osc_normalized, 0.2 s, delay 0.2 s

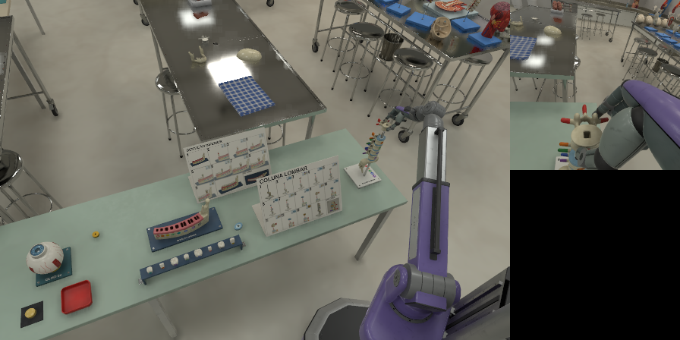R 434 -650 385, 38 26 -89, 55 -84 0, 25, tips 15 14 122, 15 74 123, 7 33 70, -8 29 63, -17 31 57. Base. Camera 297 662 1390, 35 -54 -76, -82 -58 3

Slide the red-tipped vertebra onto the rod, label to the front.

[-0.007, 0.006, -0.027, 0.000, 0.000, 0.000, 0.80, 0.000, 0.000, 0.000, 0.000, 0.000, 0.000, 0.000, 0.000, 0.000, 0.000, 0.000, 0.000, 0.000, 0.000, 0.000, 0.000, 0.000, 0.000]
